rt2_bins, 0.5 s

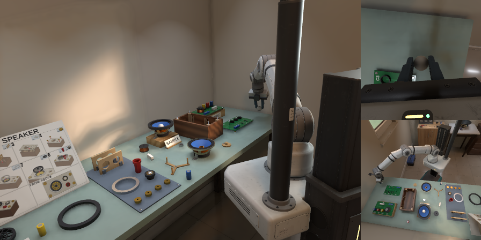R 770 -374 890, 23 -27 -94, -77 -64 -1, 30. Base. Camera -571 571 1394, 90 -27 -33, -31 -95 -8

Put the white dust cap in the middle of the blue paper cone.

0 97 187 175 127 127 142 190 128 128 128
